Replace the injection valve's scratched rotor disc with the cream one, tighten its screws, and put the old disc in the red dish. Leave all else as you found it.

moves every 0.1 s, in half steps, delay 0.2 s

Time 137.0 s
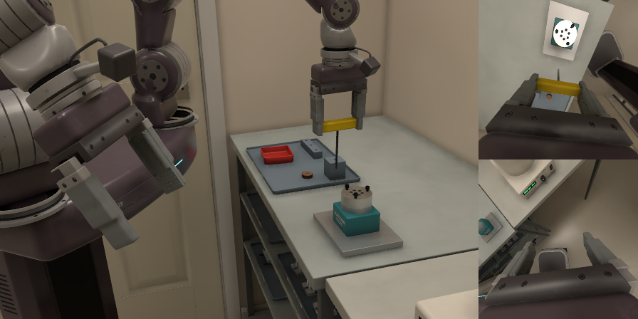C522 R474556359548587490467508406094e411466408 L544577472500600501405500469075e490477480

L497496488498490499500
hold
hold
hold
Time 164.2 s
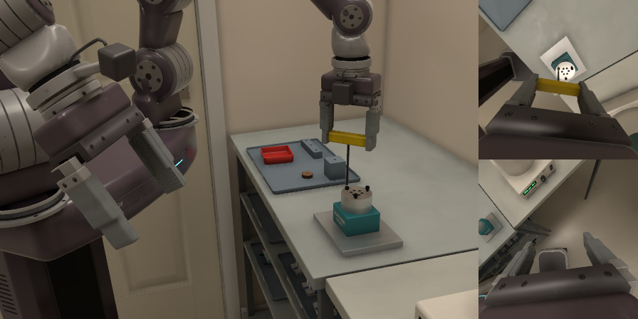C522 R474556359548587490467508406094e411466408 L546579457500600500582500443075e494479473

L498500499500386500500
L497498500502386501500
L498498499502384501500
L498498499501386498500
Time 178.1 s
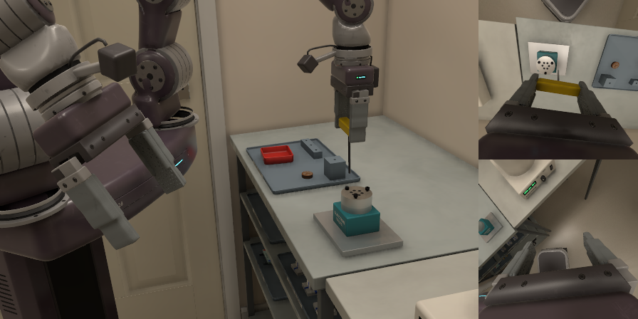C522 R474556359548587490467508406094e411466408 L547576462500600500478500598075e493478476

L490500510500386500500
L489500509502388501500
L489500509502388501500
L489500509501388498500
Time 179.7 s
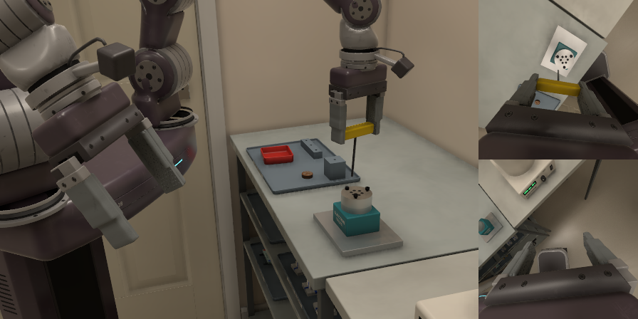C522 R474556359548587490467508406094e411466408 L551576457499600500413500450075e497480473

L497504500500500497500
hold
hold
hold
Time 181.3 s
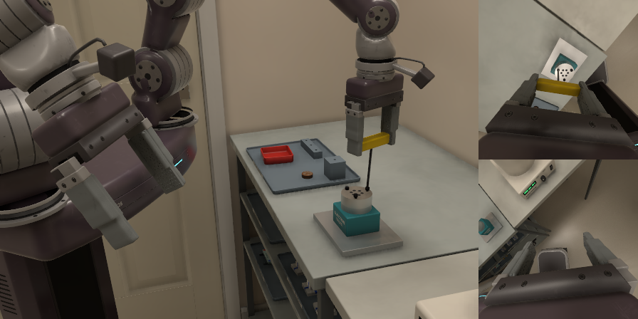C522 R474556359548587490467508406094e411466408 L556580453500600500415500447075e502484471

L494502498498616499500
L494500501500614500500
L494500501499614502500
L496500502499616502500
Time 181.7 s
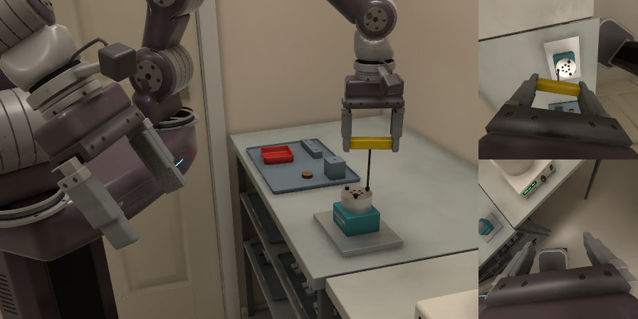C522 R474556359548587490467508406094e411466408 L555580452501600500403500526075e501483470

L495502504499616502500
L495502504497614500500
L496502505499614502500
L498502503499614502500
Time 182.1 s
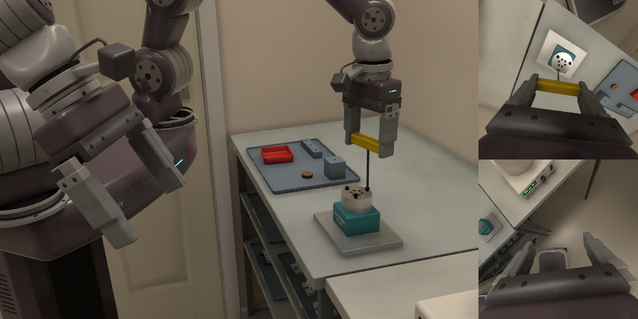C522 R474556359548587490467508406094e411466408 L554580453500600500460500591075e501483471

L499502504499614502500
L499502504500616500500
L499502504500616500500
L500502503500616500500
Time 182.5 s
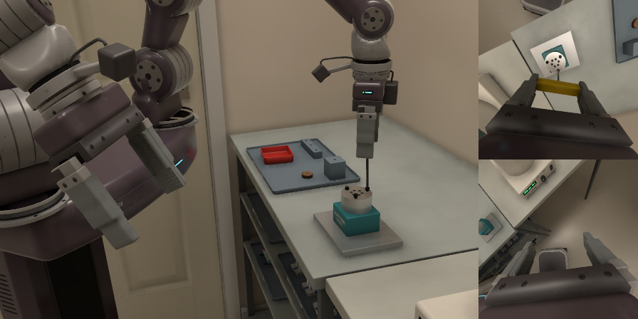C522 R474556359548587490467508406094e411466408 L554580454500600500535500594075e501483471

L502502504499614502500
L503502502499614502500
L502502501500614500500
L502502501498616499500
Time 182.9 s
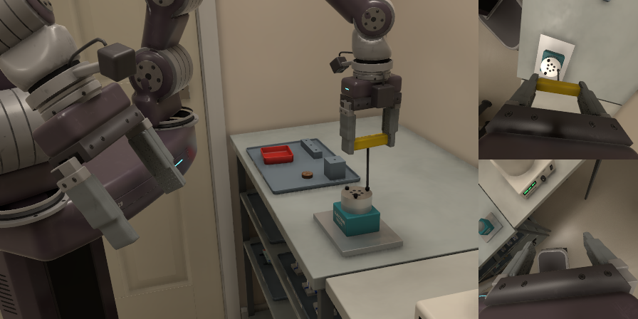C522 R474556359548587490467508406094e411466408 L555580454500600500598500520075e501483471

L503502500498616499500
L501502498498614499500
L501502498498616499500
L502502497500616500500
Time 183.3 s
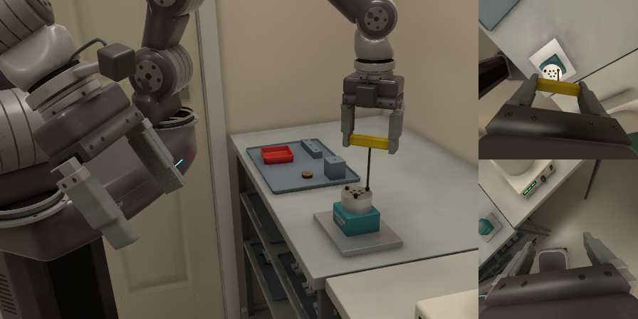C522 R474556359548587490467508406094e411466408 L555580454500600500578500437075e502484471

L501502496500606500500
L500502497498566499500
hold
hold
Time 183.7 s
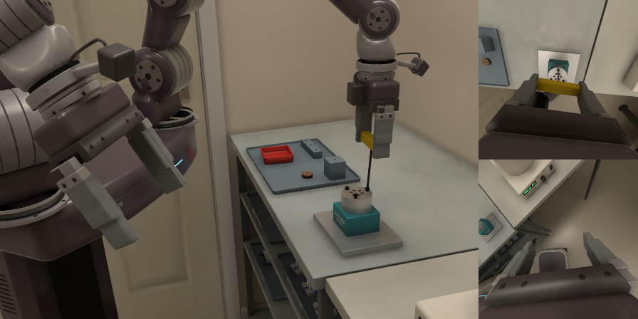C522 R474556359548587490467508406094e411466408 L556580454500600501512501401075e502484471

L500502500500500500500
hold
hold
L499494502
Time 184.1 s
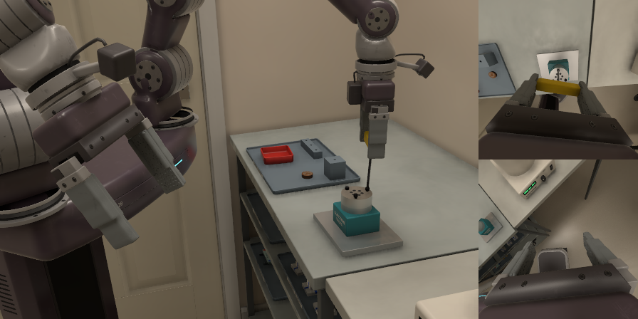C522 R474556359548587490467508406094e411466408 L556580453500600500492500400075e502484471

L499488502498490499500
L499488502500450500500
L498494503502406501500
L496498505500388500500
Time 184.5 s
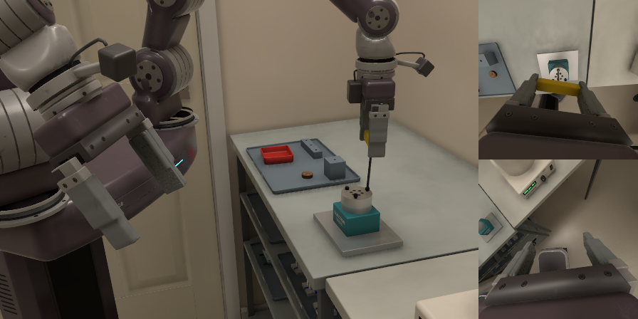C522 R474556359548587490467508406094e411466408 L556579454500600500495500400075e501483471

L496498505500386500500
L496498502502388501500
L494498501502386501500
L494498501503386500500
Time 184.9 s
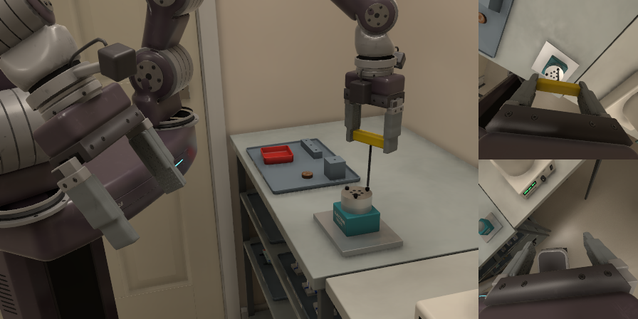C522 R474556359548587490467508406094e411466408 L556579454500600500568500426075e501483472

L494498501503386500500
L493498500500386500500
L494498498500386500500
L497498498502384501500
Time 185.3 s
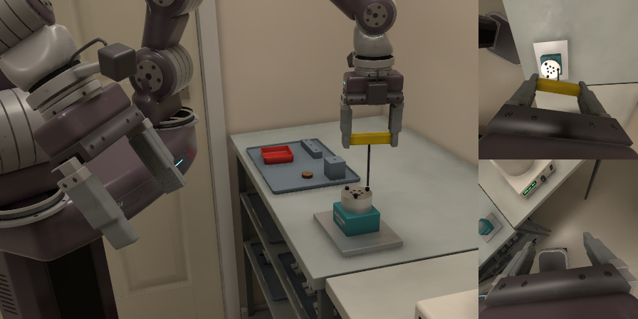C522 R474556359548587490467508406094e411466408 L555579454500600500600500505075e500483472

L497498498502384501500
L497498498500386500500
L498498496501386498500
L498498496501384498500
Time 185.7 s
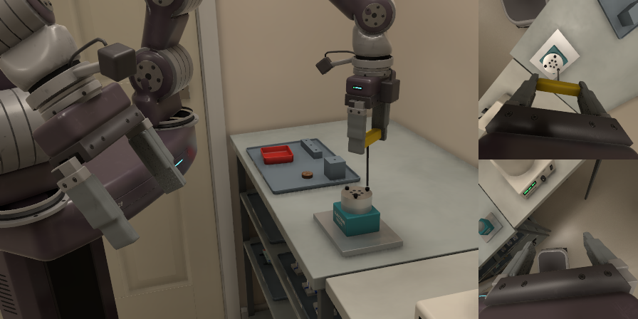C522 R474556359548587490467508406094e411466408 L554579454500600500559500581075e500482471

L500498497500384500500
L500500497500386500500
L502500497500386500500
L501498498500386500500
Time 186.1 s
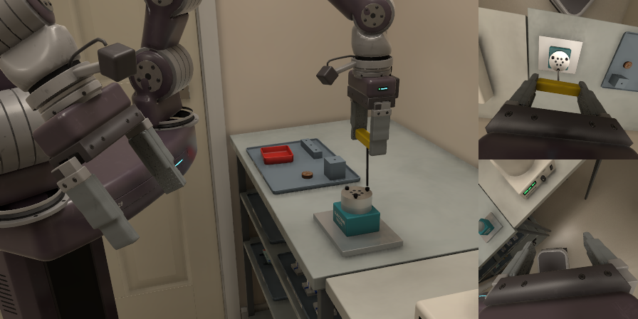C522 R474556359548587490467508406094e411466408 L554579453500600500485500599075e500482471

L501498498502386501500
L503498500503384500500
L502498501501386498500
L502498501501386498500
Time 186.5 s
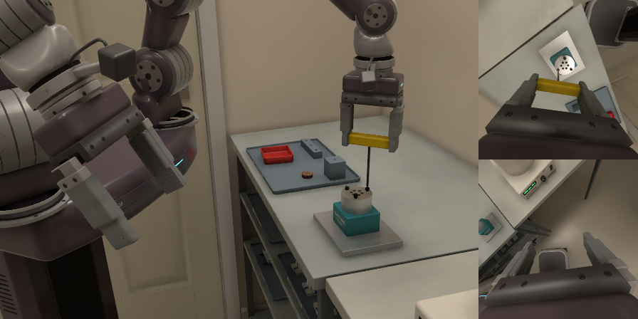C522 R474556359548587490467508406094e411466408 L555579452500600500414500551075e501483471

L500498503500394500500
L500502503500434500500
L499506502500478500500
L500506500
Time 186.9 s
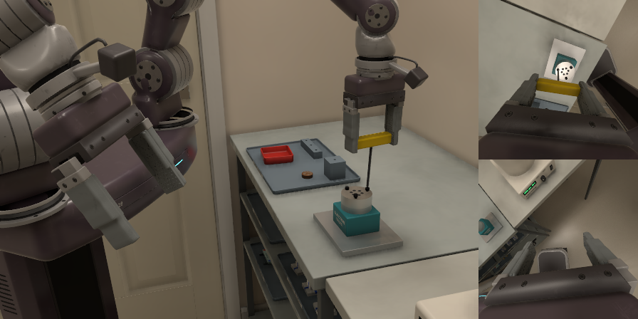C522 R474556359548587490467508406094e411466408 L555579453500600500410500457075e501483471

L500506500
L498504499500500500500
hold
hold
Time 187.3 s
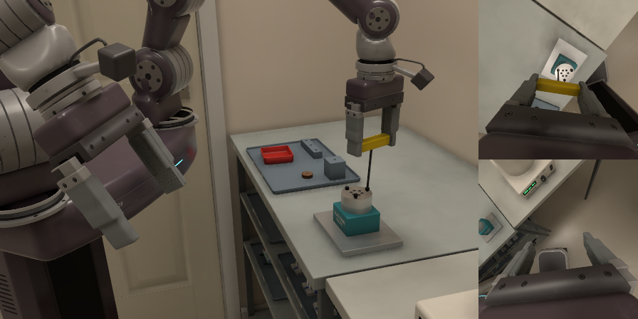C522 R474556359548587490467508406094e411466408 L556580453500600500414500449075e502484471

L497502500498550499500
L496502499498598499500
L496502499500614500500
L496502499499616502500
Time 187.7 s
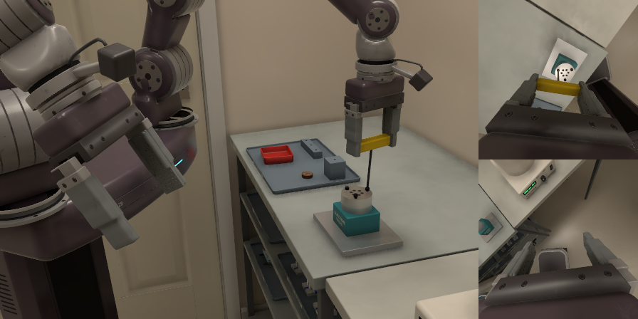C522 R474556359548587490467508406094e411466408 L555580453500600500407500462075e502484471

L494502501499616502500
L494502501497616500500
L496502502497618500500
L496502502499616502500
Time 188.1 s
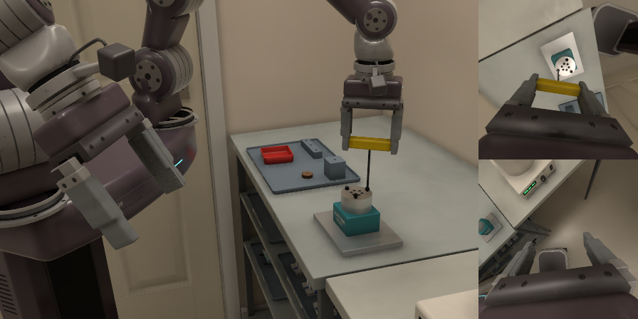C522 R474556359548587490467508406094e411466408 L555580452500600500412500547075e501483470

L496502502500616500500
L498502503498618499500
L498502503497618500500
L499502504499616502500
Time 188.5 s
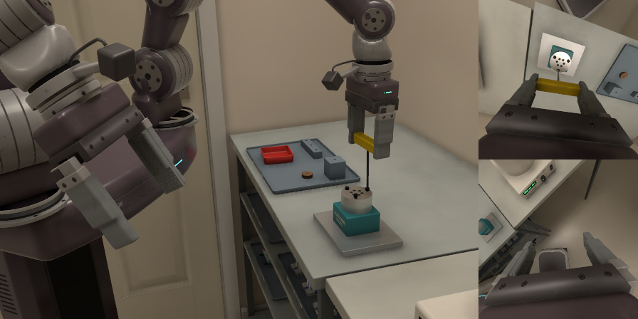C522 R474556359548587490467508406094e411466408 L554580453500600500481500598075e501483471

L499502504500616500500
L500502503500616500500
L500502503500616500500
L500502503497616500500
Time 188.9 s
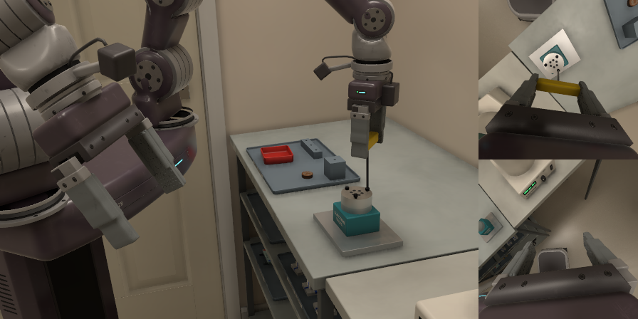C522 R474556359548587490467508406094e411466408 L554580454500600500555500583075e501483471

L502502501497616500500
L502502501500616500500
L503502500498618499500
L501502498498616499500
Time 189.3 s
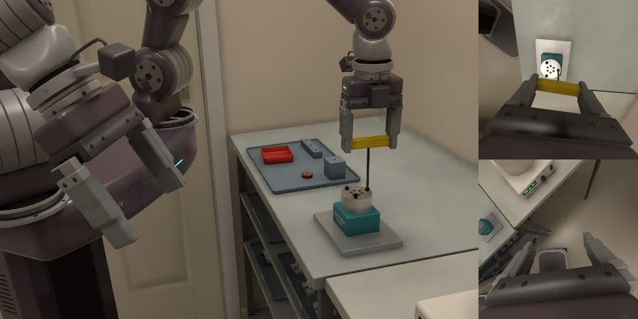C522 R474556359548587490467508406094e411466408 L555580454500600500600500499075e501483471

L501502498498616499500
L501502498498618499500
L500502497498618499500
L500500497500608500500
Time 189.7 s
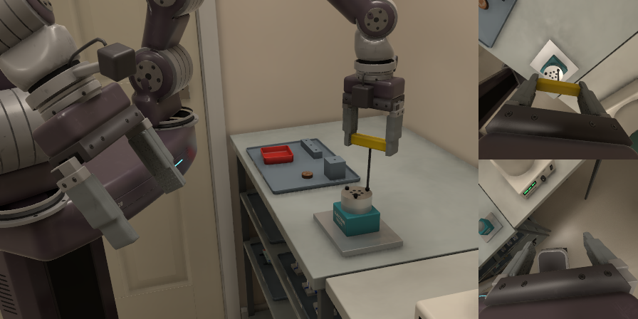C522 R474556359548587490467508406094e411466408 L556580454500600500562500422075e502484471

L500494497500566500500
L500488500499514502500
L498486503500454500500
L496494505500408500500
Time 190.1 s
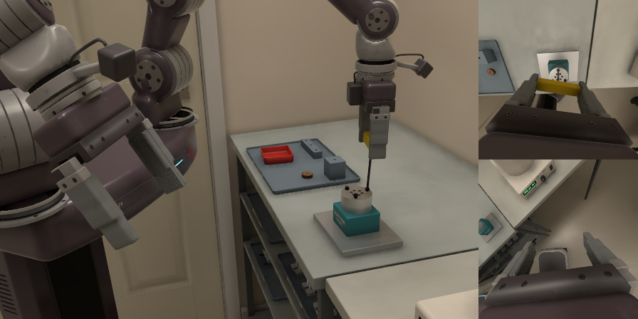C522 R474556359548587490467508406094e411466408 L556580453500600500494500400075e502484471

L495498504500390500500
L496498502503386500500
L496498502503386500500
L496498502500386500500
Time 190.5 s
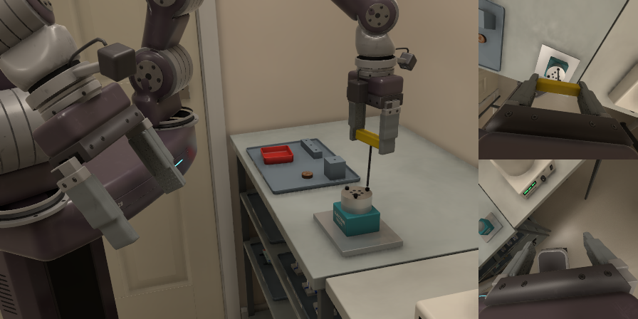C522 R474556359548587490467508406094e411466408 L556579454500600500550500413075e501483472

L494498501500384500500
L494498501502386501500
L496498499502386501500
L494498498502384501500
